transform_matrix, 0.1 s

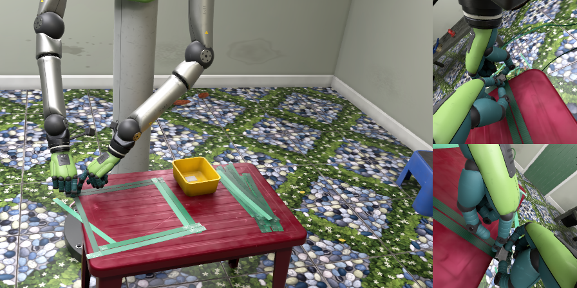R 451 -9 480, 2 2 -100, 75 66 3, 10, tips 17 29 107, 18 64 108, 6 44 67, -10 42 59, -22 40 54. L 398 69 493, -6 7 -100, -70 71 9, 0, tips 33 -78 94, 29 -115 119, 5 -41 64, -10 -38 59, -22 -37 55. Camera 1604 680 1397, -87 -18 -47, -26 96 11
right matrix: -0.664 0.748 0.022 0.451 0.748 0.663 0.021 -0.009 0.001 0.030 -1.000 0.480; gripper: 0.010; thumb: 0.017 0.029 0.107; index: 0.018 0.064 0.108; middle: 0.006 0.044 0.067; ring: -0.010 0.042 0.059; little: -0.022 0.040 0.054
left matrix: -0.712 -0.700 -0.061 0.398 -0.702 0.709 0.065 0.069 -0.003 0.089 -0.996 0.493; gripper: 0.000; thumb: 0.033 -0.078 0.094; index: 0.029 -0.115 0.119; middle: 0.005 -0.041 0.064; ring: -0.010 -0.038 0.059; little: -0.022 -0.037 0.055

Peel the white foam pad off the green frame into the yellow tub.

right matrix: -0.664 0.747 0.021 0.450 0.748 0.664 0.022 -0.008 0.002 0.030 -1.000 0.482; gripper: 0.000; thumb: 0.018 0.037 0.104; index: 0.020 0.055 0.104; middle: 0.006 0.045 0.066; ring: -0.010 0.043 0.057; little: -0.022 0.041 0.052
left matrix: -0.712 -0.697 -0.086 0.395 -0.702 0.705 0.098 0.073 -0.008 0.130 -0.991 0.486; thumb: 0.033 -0.078 0.095; index: 0.028 -0.105 0.123; middle: 0.005 -0.040 0.064
